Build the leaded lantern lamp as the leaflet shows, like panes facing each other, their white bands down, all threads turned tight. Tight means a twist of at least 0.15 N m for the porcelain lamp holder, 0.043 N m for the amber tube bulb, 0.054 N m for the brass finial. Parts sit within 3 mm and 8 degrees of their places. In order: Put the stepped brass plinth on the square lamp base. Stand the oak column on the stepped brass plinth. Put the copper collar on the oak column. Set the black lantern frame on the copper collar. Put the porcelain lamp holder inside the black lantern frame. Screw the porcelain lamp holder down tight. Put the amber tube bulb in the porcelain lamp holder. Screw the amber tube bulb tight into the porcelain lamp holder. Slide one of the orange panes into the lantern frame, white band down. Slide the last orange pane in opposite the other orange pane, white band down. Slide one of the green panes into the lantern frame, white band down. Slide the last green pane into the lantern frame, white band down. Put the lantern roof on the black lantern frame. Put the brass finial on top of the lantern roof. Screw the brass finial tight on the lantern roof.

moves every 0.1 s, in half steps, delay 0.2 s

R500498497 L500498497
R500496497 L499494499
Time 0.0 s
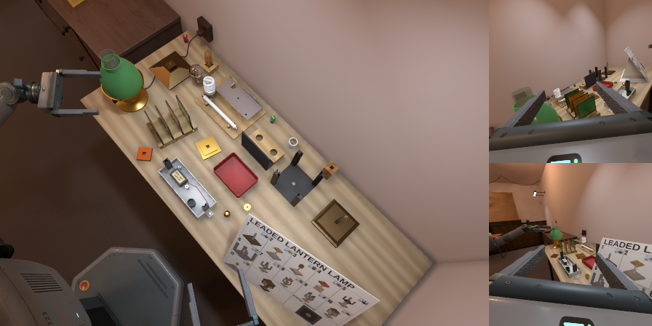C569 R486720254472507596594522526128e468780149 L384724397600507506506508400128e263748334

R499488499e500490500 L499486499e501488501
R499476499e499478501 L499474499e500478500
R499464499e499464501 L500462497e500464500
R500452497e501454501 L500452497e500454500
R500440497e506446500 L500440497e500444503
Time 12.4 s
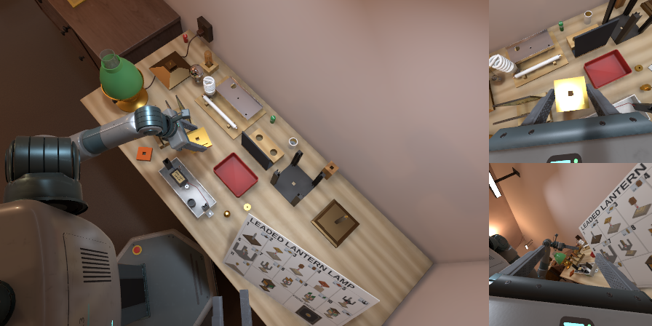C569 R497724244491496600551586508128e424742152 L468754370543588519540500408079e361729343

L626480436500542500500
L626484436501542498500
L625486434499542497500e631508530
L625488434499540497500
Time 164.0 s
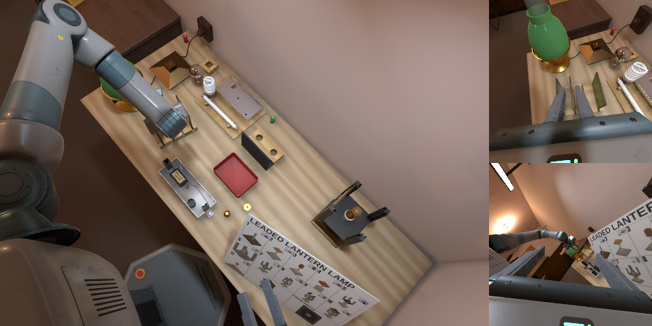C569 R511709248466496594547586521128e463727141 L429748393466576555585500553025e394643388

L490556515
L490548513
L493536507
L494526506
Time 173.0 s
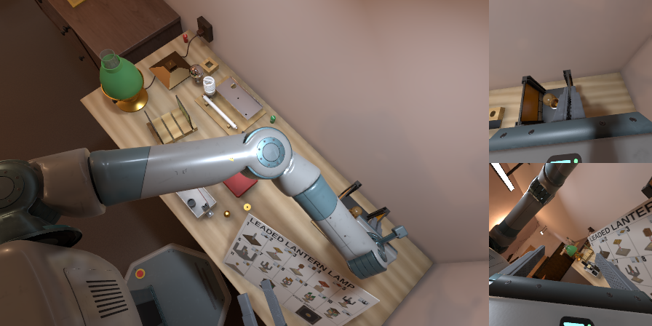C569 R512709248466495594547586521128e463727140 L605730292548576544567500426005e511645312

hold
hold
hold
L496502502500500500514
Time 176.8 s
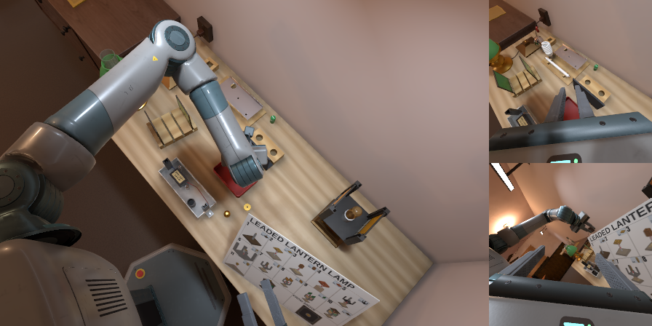C569 R512709248466495594547586521128e463727140 L501734362495576564600500508025e456645378

L386526589500470500500e394498533
L387524590500470500500e393498528
L386524589500470500500e396496522
L387524587500470500500e401490518
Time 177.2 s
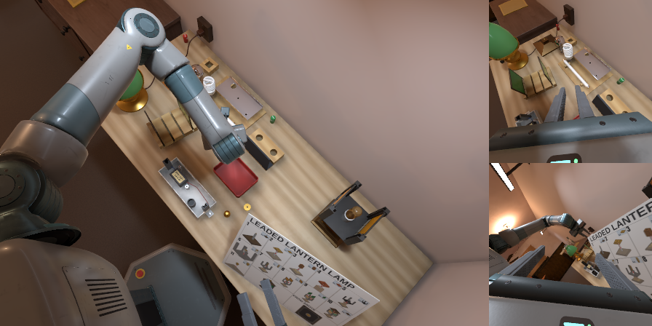C569 R511709248466496594547586521128e463727140 L482738377484577562597500526025e438644385

L387524587500470500500
L391524583500472500500
L405520573502476501500
L427514556502480501500
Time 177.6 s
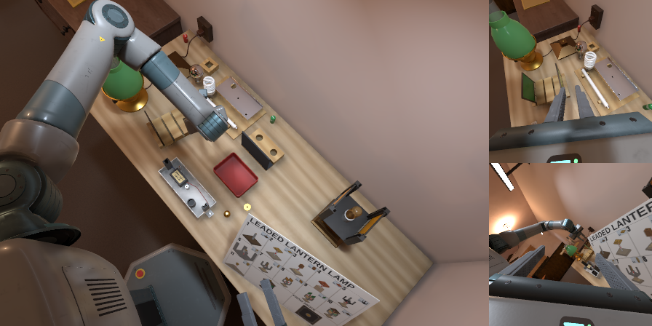C569 R511709248466496594547586521128e463727140 L463743393473577558591500543025e420643388

L455508533
hold
hold
hold
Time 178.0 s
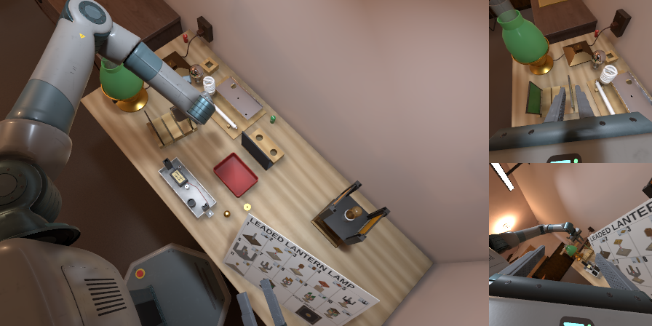C569 R511709249466496594547586521128e463727141 L449746404466577554584500554025e409642389

hold
hold
hold
hold
L500496496
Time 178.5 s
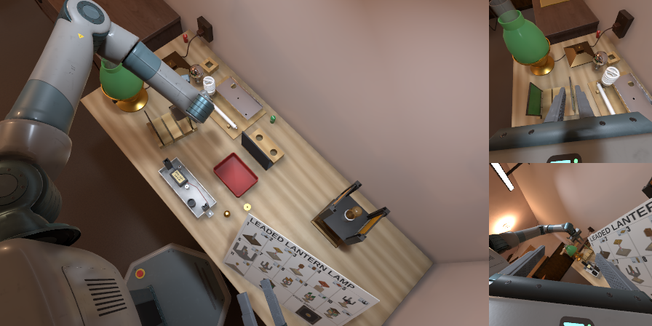C569 R511709249466496594547586521128e463727141 L448747404465576554584500554025e409642389

L501496494
hold
hold
hold
L495516504
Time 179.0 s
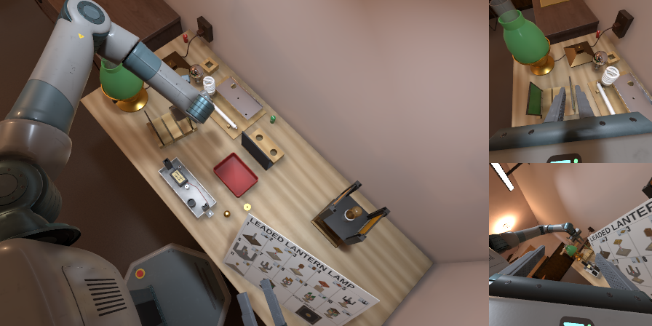C569 R511709249466496594547586521128e463727141 L449746404465576554584500554025e409642389

L492536509
L488552516e514518497
L488560516
L488556516
L488548511
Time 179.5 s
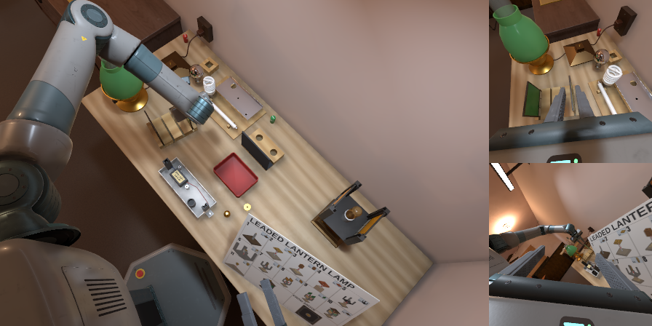C569 R511709248466496594547586521128e463727141 L448751405465576554584500554025e410644388

L490536508
L492526505
L495514504
hold
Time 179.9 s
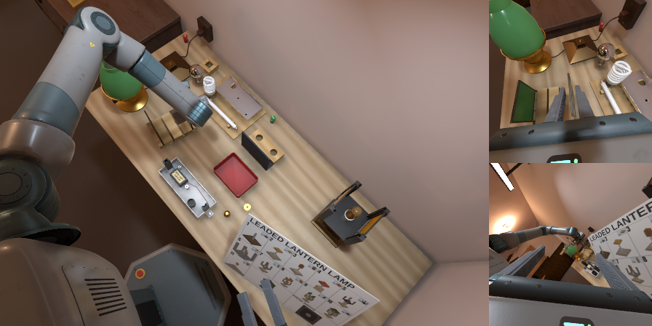C569 R511709249466496594547586521128e463727141 L446761408465576554584500554025e412648388

hold
L499498497500502500476
hold
hold
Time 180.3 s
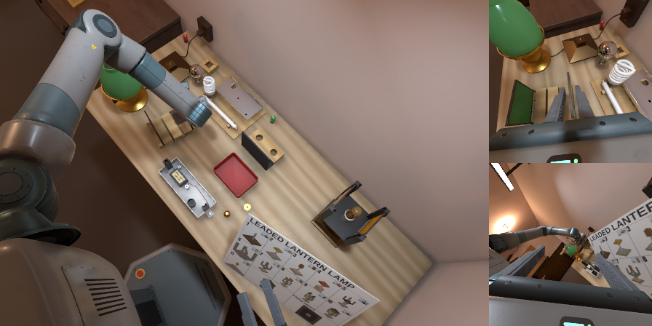C569 R511709249466496594547586521128e463727141 L445763409465576554584500554025e412649387

hold
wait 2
L498470496
L499444497
L506426494500506500500e476458508
